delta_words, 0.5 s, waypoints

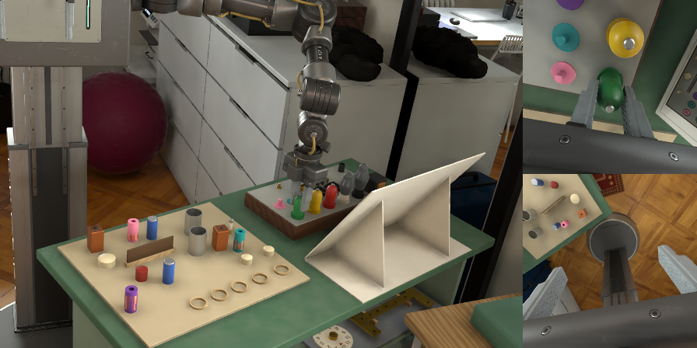R -384 416 1298, 0 100 0, -94 0 -34, 110. L 199 840 1496, 0 100 0, 64 0 -77, 28. Base. Camera 925, 6 46 89, 99 -12 0

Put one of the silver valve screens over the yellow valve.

R left 1 tipaway 0 L left 1 up 5 tipaway 0 open 12 B500500500
